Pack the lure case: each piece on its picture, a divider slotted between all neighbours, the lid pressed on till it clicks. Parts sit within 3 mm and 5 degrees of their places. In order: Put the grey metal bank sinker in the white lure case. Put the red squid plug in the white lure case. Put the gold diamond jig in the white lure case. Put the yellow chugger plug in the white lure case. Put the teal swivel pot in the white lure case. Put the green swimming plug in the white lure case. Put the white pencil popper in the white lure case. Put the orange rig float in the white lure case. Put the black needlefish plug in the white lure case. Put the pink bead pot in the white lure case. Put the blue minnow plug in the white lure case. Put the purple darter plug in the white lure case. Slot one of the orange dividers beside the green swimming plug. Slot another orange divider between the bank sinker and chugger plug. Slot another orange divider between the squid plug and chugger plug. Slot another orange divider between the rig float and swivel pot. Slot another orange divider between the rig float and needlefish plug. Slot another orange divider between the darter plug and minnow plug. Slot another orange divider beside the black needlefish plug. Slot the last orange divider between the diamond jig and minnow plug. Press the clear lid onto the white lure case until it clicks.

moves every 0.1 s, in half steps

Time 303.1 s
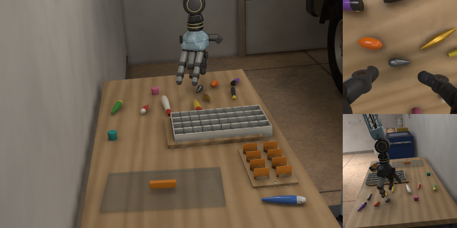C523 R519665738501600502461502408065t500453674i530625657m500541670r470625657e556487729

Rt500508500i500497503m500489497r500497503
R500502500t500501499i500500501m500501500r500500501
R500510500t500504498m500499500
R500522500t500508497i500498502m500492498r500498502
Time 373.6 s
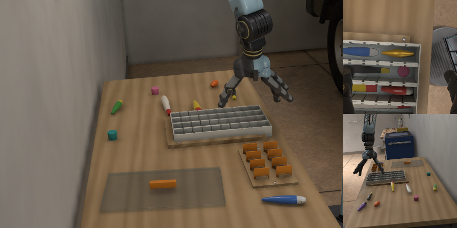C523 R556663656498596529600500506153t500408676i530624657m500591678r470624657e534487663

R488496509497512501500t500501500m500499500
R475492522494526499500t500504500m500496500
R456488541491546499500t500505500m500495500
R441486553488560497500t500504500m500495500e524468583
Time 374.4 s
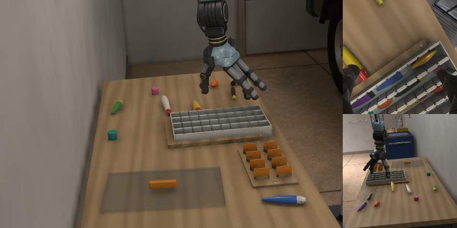C523 R537659673513599511578496438139t500416678i530624658m500579680r470622658e542480692

R428500568486578508500t500497498i500501498m500506497r500503498e541516628
R423504572487584510500t500501500i500501499m500499500r500501500e543520621
R420508573487586513500t500497498i500504496m500506498r500501499e538522599
R427510570489582514500e530520573
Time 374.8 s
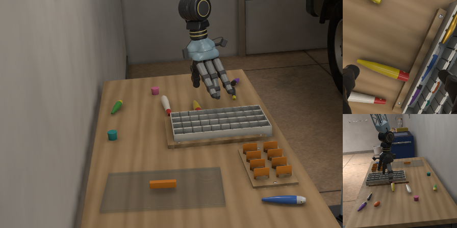C523 R521660687507600495530493405142t500416677i530621660m500581679r470623658e550484716

R443508554493562512500t500498499e519512542
R465506535495540509500i500505496e509506520
R484504514499518506500r500503497e501502503
R495502504i500503497r500503497e498500496
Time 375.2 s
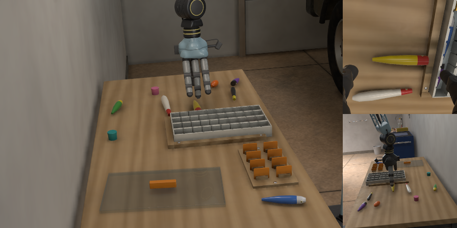C523 R514661694500600491505491401146t500414676i530625657m500583678r470619662e552486722

Rr500503497e498500496
Rr500506495
hold
R501502498r500508493
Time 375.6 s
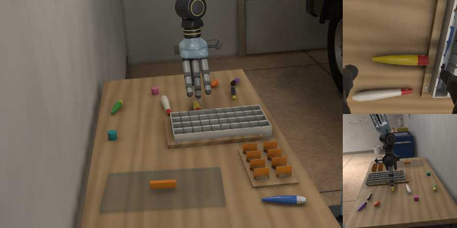C523 R514661694500600492506492401146t500414676i530625657m500583678r470623659e552486722

R502510497r500503497
R501524494
R501542491500498500500
R499554490
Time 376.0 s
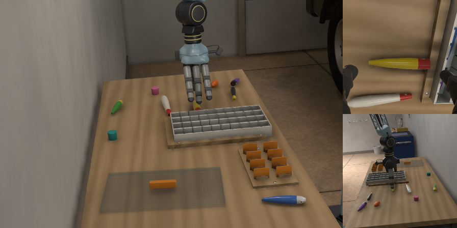C523 R514668692500600491507491401146t500414676i530625656m500583678r470624657e549490720

R500548493500498500500
R499534497
R501524498
R501530498503500499500t500502500m500496501
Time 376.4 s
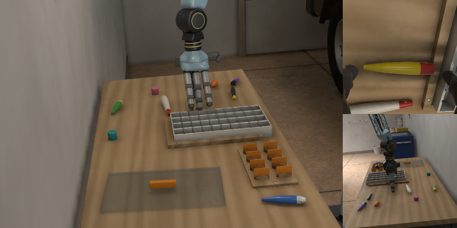C523 R514673692500599488507488401150t500414676i530625656m500587676r470625657e548496723

R500530496i500499501m500493502
R502528497t500506501i500496504m500487504r500496503
R503524495t500508502i500493506m500480506r500493506
Rt500509503i500493506m500477507r500492506
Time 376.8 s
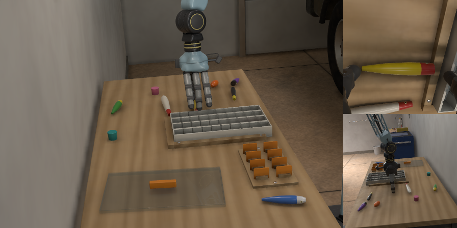C523 R513674692500599485508485401144t500420677i530620661m500588675r470620661e551500729

Rt500507502i500492506r500492506
Ri500492506r500492506
R503522495t500503500i500492506m500481505r500492505
R506516494t500497499i500492505m500490504r500492505
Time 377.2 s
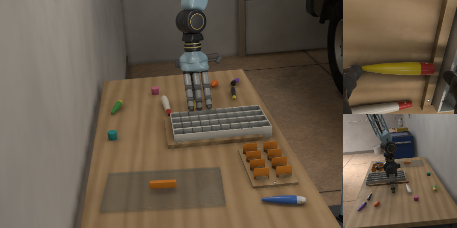C523 R513674692500599485508485401143t500421677i530611668m500587676r470610668e551500729

R508510491i500494504r500492505
R508508491i500499501r500498502
Ri500501499r500502499
Ri500503498m500493502r500505497
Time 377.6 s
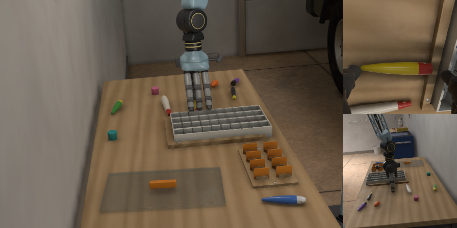C523 R514673691500599486506486401143t500419677i530608670m500585677r470607670e550498726

Ri500504497r500505497
R504514498
R506510499r500502498
R506504499r500501499
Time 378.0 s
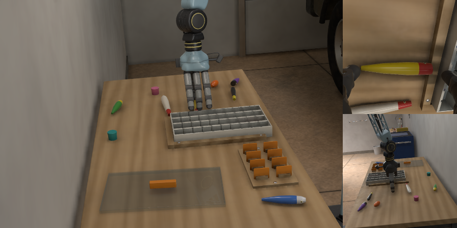C523 R514673691500599487506487401144t500418677i530612667m500585677r470611667e549498726

R505492496
R505472491510492499500
R507450481509480501500m500494502
R509440454506458501500t500501500m500496501
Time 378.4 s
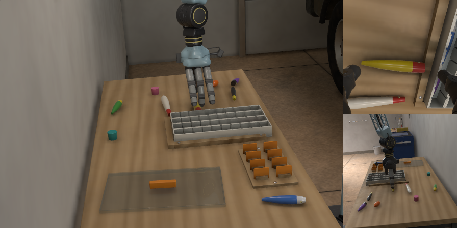C523 R515666689501600491515491402137t500419677i530612667m500578679r470612666e548491719

R516448428504436500500
R521464400504414500500t500500499i500512490m500499499r500512490
R526480385504398500500t500503499m500498499
R528492374503392502500t500503499m500498499
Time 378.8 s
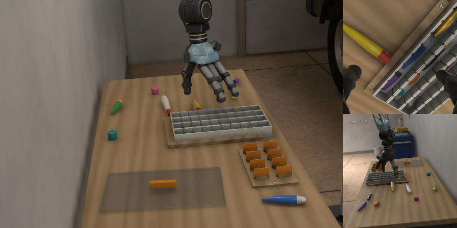C523 R520659668504600496572494431132t500421676i530622659m500575678r470622659e545484707

R529500377502392501500t500504500e466508425
R528504386501400503500t500502501i500499501m500496501r500500501e469514432
R524504400501410503500t500499500i500501500m500499500r500501500
R518504424499434502500t500499500m500498500
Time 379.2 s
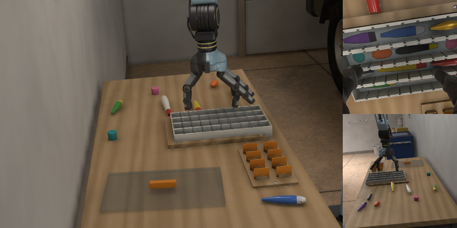C523 R525660645504600500600496493128t500422677i530624657m500573679r470625657e539485691

R513504452500460500500t500502500i500497503m500497500r500496503
R505502480500482500500t500501500i500499500m500501500r500499500
R501500494t500501500i500501499r500501499
Rt500501499
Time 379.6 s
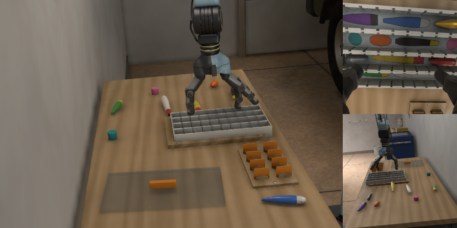C523 R526660641504600501600496506127t500423677i530624657m500573678r470624657e537486686

hold
R499500502500502500500m500499500
R499498506500512500500t500504500m500496500
R496496514500526500500t500508500m500492500
R495492527500552500500t500510500m500490500e511490521
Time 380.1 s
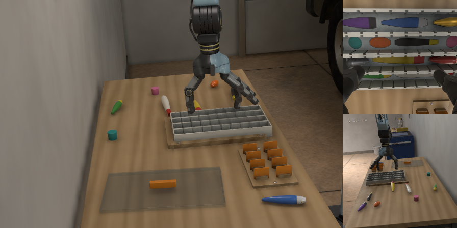C523 R526660642504600500600496497119t500427676i530625656m500569678r470625657e538485687

R490490539500574500500t500510500m500489500
R488486549500592500500t500507500m500489500
R485484554500602500500t500506500m500489500
R487484555500606500500t500506500m500489500e518470513
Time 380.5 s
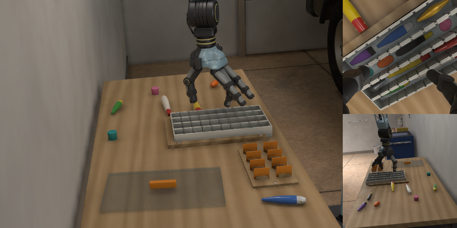C523 R524657652503600498579496439097t500436676i530625656m500556678r470625657e541481690

R487484555500606500500t500507500m500489500e516472508
R487484555500604500500t500509500m500488500e516472501
R487484555500604500500t500509500m500488500e514472492
R487484555500604500500t500509500m500488500e512474491
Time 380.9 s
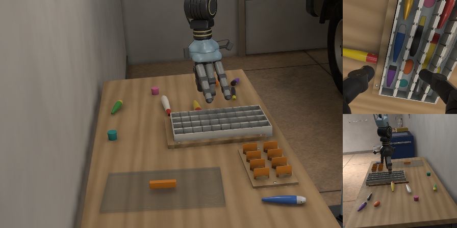C523 R521654663501600496515496401075t500445676i530625656m500543678r470625657e544475691

R487484555500606500500t500509500m500488500e511476493
R485484554501606498500t500510500m500489500e511478493
R486484553501604498500t500511500m500494500e510482495
R488484554503604499500t500512500m500496500e511482497
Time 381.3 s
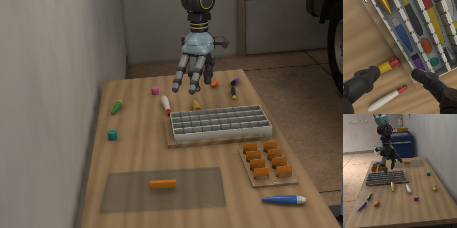C523 R518651674498600497442496418052t500455676i530625656m500530678r470625657e547470690

R488484554502604501500t500512500e510484499
R488486549500596500500t500512500e508486498
R489488545500586500500t500502500i500497503m500495499r500497502e507490497
R492490532500562500500t500501500i500499500m500499500r500500501e504492498
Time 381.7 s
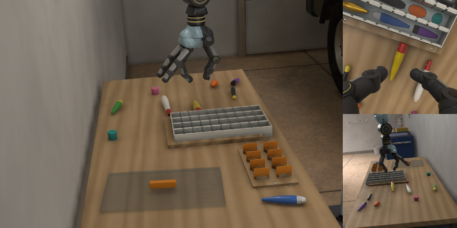C523 R515648685497600499403496475038t500467676i530625657m500528678r470624657e549467690

R495494520502538501500t500502500e502494497
R498496508502518501500t500503499i500499500m500498499r500501500e500498496
R499500502t500503499i500500499m500497499r500496504e499500497
Rt500503500i500505496m500501500r500501500e499500497
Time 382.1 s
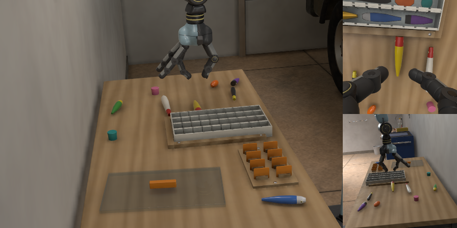C523 R514647687496600500400496494034t500468675i530618662m500525677r470624658e549467690

Ri500508493
hold
R500502500i500504496
R500518500i500500499
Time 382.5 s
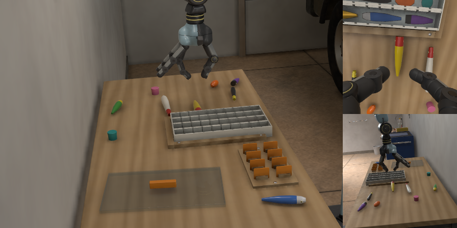C523 R514647688496600500400496493034t500470676i530625657m500527678r470624658e549467690

R499536502
R497562501
R494582501i500501500
R496592502500502500500
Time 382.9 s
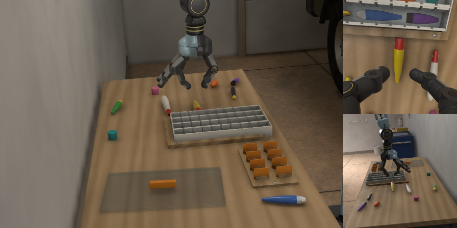C523 R514659688496600500400496493034t500470676i530625656m500527678r470624658e543477689

R496586502
R497568501
R500548500
R501532498
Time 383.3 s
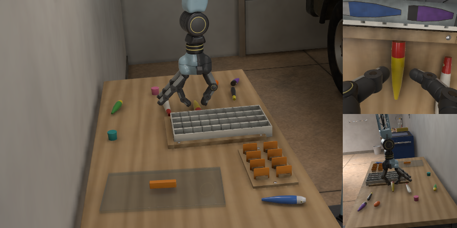C523 R513673688497600500400497494034t500470676i530625657m500527678r470624658e536490688

R503522499
R500514500
R500508500500500500500
R500504500
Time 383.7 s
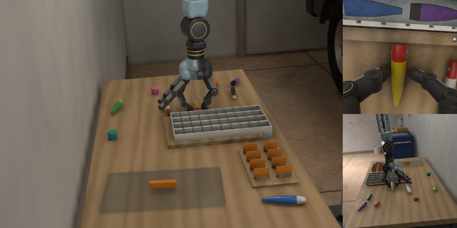C523 R513677688496600500400496494034t500470676i530625657m500527678r470624658e535494687

hold
hold
R500502500
R500504500
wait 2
R503502499t500503500m500497500
R503502499500498500500t500505500m500495500
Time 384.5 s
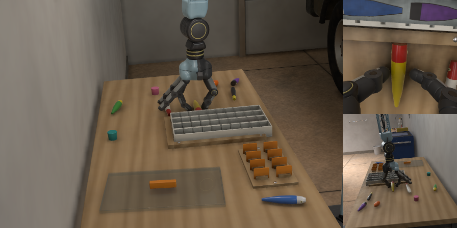C523 R513677688497600500400497494033t500471676i530625657m500527678r470624658e534494687

R503502499
R503502499t500505500m500495500
Rt500505500m500495500
R498502499m500495500
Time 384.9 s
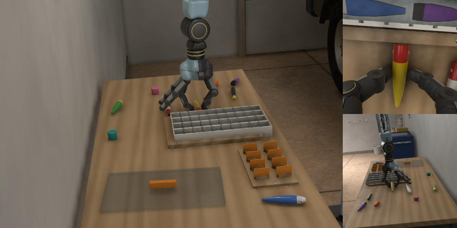C523 R514677688497600500400497493023t500475676i530625657m500521678r470624658e534494687

Rt500501500m500499500
R500502500t500505498i500498502m500491497r500499501
R500502500t500511496i500494505m500483493r500495504
R498502499t500514495i500491508m500479491r500491507
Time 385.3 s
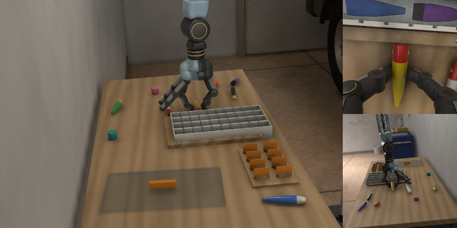C523 R514677688497600500400497493020t500476676i530623659m500519678r470622659e534494687

Rt500514495i500492507r500492507
R498498499t500515495i500492506m500479492r500492506
R500492500i500492506r500492505
R500484500t500514495i500494504r500492505
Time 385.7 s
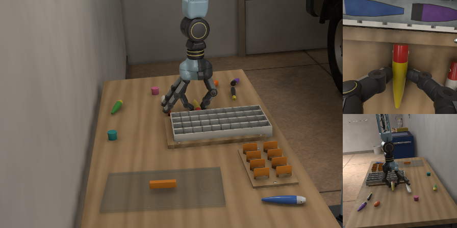C523 R514677688497600500400497493019t500478675i530610669m500519678r470611668e535494687

R503464495500496500500m500478491r500492505
R504446486500488500500r500492505
R511434462500464500500i500502499r500492505
R523434436500440500500
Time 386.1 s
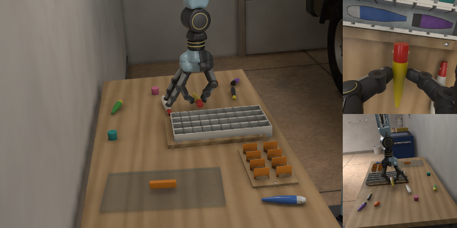C523 R515667685497600499402497482019t500478675i530605673m500519678r470602673e538484685

R532448409500414500500
R537466391500398500500
R541486384500390500500
R539496383500390500500
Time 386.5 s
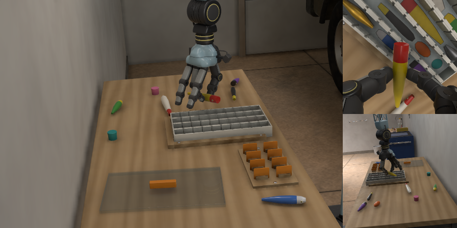C523 R522659664497600497436496423019t500478675i530608670m500519678r470599675e540476669

R539504390501396498500
R533506401501406498500
R526506427498432499500
R517504454498458499500
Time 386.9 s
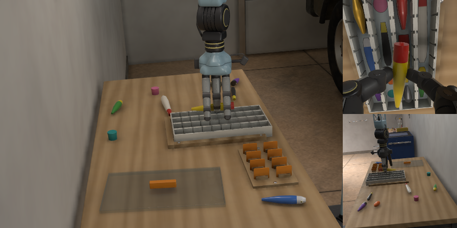C523 R529660644500600497497497400019t500478675i530608670m500519678r470599675e540476650

R507500481500480500500
R501500494
hold
hold
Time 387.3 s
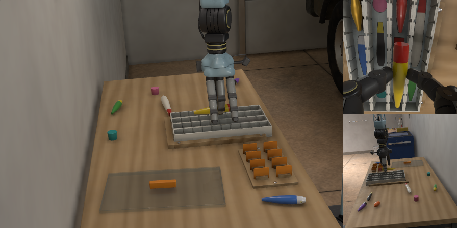C523 R530660641500600497506497400019t500478675i530608670m500519678r470599675e540476647

hold
hold
R500508500
R500516500
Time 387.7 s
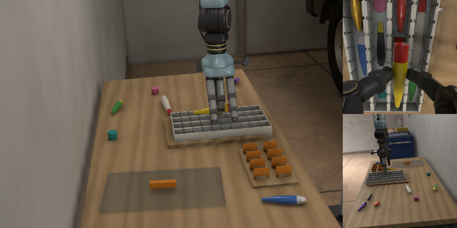C523 R530661641500600497506497400019t500478675i530608670m500519678r470599675e540477647

R500522500
R498520499t500510497m500483494
R499520497t500503499m500494498
R500520500t500499500m500501500
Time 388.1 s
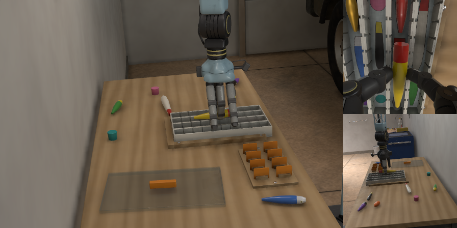C523 R530665641500600497506497400019t500477676i530608670m500520678r470599675e538481643

R500516500
R500510500t500499500
Rm500500499
Rt500497500m500502500
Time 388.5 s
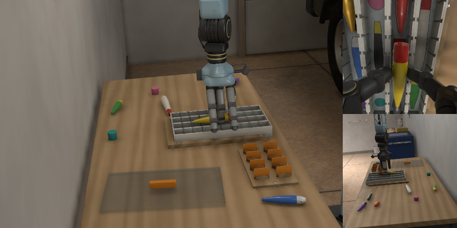C523 R529668641500600497505497400023t500475676i530608670m500521678r470599675e538483641

Rt500493500i500505496m500508500r500508495
Rt500492500i500508494r500514491
Rt500496500i500509493m500505500r500515490
Ri500511491r500515489
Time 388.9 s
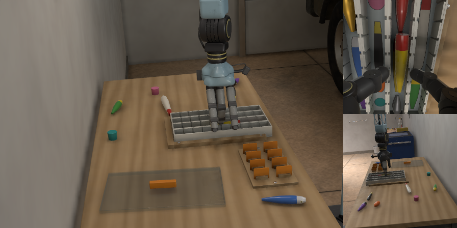C523 R529668641500600497505497400037t500469676i530614666m500528678r470610668e538483641

Ri500509492r500513490
R500500500i500507494
Rr500506495
Ri500502498
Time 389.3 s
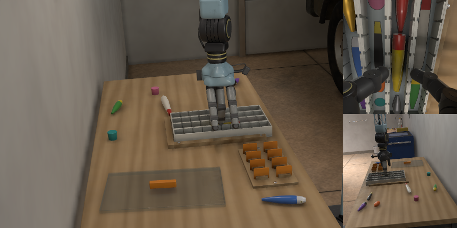C523 R529668641500600497505497400037t500469676i530624658m500529678r470623658e538483641

R500500500500498500500t500499500m500502500
R500496500500494500500t500495500m500505500
R498492499500486500500t500492500m500508500
R497486501503472499500t500489500m500510500
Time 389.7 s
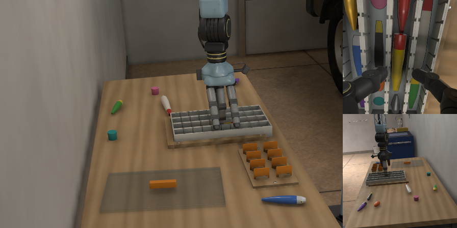C523 R529667641500600497510497401044t500465676i530624657m500533678r470624657e538483642

R497484501503460499500t500488500m500511500
R496486500503454502500t500488500m500512500
R496492500503452502500t500487500m500512500
R497496498503452502500t500487500m500512500
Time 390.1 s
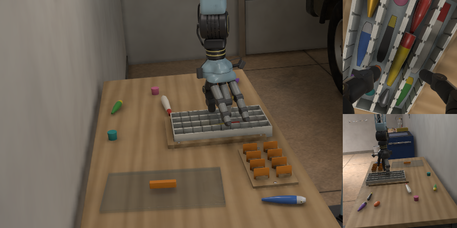C523 R529664641500600499541499409071t500452676i530624657m500546678r470624657e539480641

R496496500503452502500t500487500m500512500
R496496500503452502500t500488500m500512500
R497496498503452502500t500488500m500512500e516502432
R497498501503452502500t500488500m500512500
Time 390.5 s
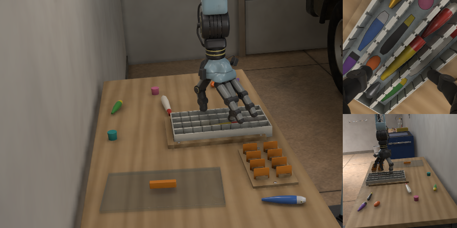C523 R528664641499600501569502428100t500438676i530624657m500561679r470624657e541480632

R496498502503452502500t500487500m500511500
R496498500502452504500t500487500m500511500
R496496500502452504500t500486499m500511499
R496496500502450504500t500488499m500512499
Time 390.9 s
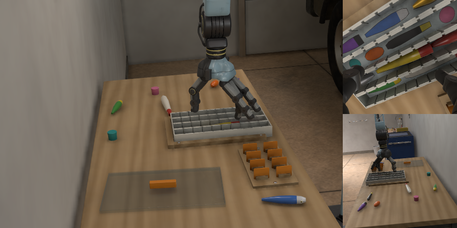C523 R527663641496600502590504457128t500424676i530624657m500575679r470624657e546482615

R497496501502452504500t500490500m500512499
R496498502501452506500t500489500m500511500
R497498501501454506500t500494501m500508500
R497506501501460503500t500495500
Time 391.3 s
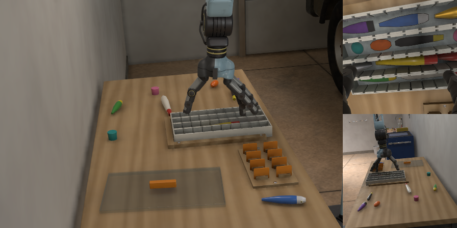C523 R526663641493600500599507490153t500411676i530624657m500590678r470624657e551486602

R497516501501470503500t500496500
R496520502501482503500
R500520500
hold
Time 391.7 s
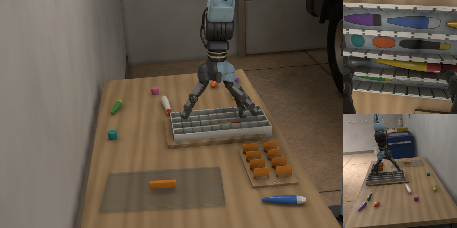C523 R526666641491600500599509505153t500407676i530624657m500591678r470624657e551492597

R502504501500500500500
hold
hold
R502508501
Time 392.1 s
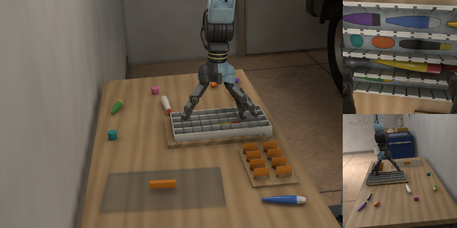C523 R526667641491600500599509506153t500407676i530624657m500591678r470624657e551493596

R503516502
R502516501
R498508499
R493502500
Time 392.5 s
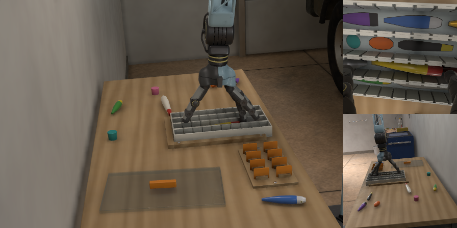C523 R526669641491600500599509506153t500407676i530624657m500591678r470624657e551496595

R487500502
R484500499
R484500499
R485500498
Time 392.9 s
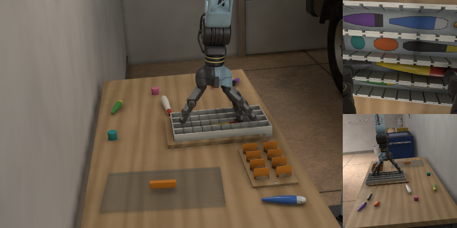C523 R523669641491600500599509505153t500407676i530624657m500591678r470624657e550495597

R485500498
hold
R497498501
R502492501
